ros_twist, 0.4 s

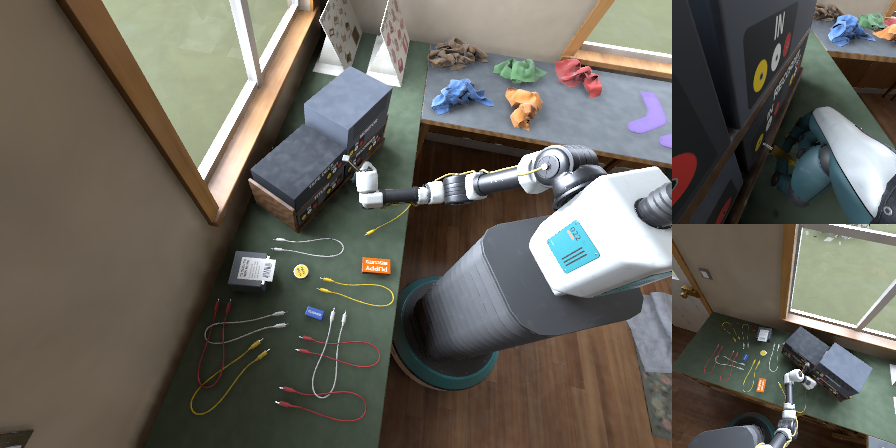R 387 -583 32, 30 -34 -89, -75 -66 0, 1, tips 18 34 107, 19 56 108, 7 45 63, -10 43 57, -22 41 51. Base. Camera 658 162 1054, -12 -46 -88, -98 20 3

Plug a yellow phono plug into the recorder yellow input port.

twist: {linear: {x: 0.017, y: -0.005, z: 0.012}, angular: {x: 0.00, y: -0.02, z: 0.02}}
gripper: {position: 0.000}
thumb: {thumb_x: 0.000, thumb_y: 0.000, thumb_z: 0.000}
index: {index_x: 0.000, index_y: 0.000, index_z: 0.000}
middle: {middle_x: 0.000, middle_y: 0.000, middle_z: 0.000}
ring: {ring_x: 0.000, ring_y: 0.000, ring_z: 0.000}
little: {little_x: 0.000, little_y: 0.000, little_z: 0.000}
cmd_vel: {linear: {x: 0.000, y: 0.000}, angular: {z: 0.000}}
